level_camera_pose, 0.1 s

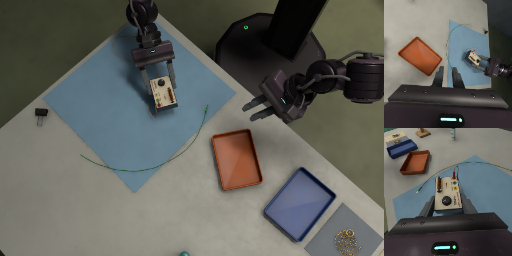R -72 999 431, 23 61 -76, -96 3 -27, 60. L 157 870 312, -62 78 -10, -62 -41 67, 20. Camera 1060, 1 95 30, 100 -1 0
R482750358523561424404503473060 L539717328438578490438459567020

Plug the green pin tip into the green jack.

R482745359527562426404512475050 L534723330447585492430462560020
